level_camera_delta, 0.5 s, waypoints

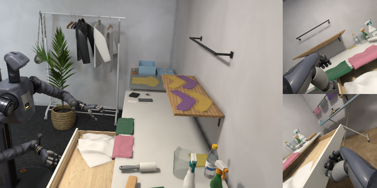R -492 1009 1357, 95 29 12, 13 0 -99, 24, tips 16 29 123, 21 65 125, 3 70 125, -12 65 122, -28 67 109. L -279 837 1691, 67 72 -19, -73 68 0, 56, tips 15 -12 124, 21 -82 126, 4 -82 125, -12 -82 122, -27 -85 109. Base. Camera 1042, 2 35 94, 100 -6 0

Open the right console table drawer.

R498502500500501500503t500497500i500502500m500502500r500502500l500502500 L499500500500500501499t500500500i500500500m500500500r500500500l500501500 B500500500
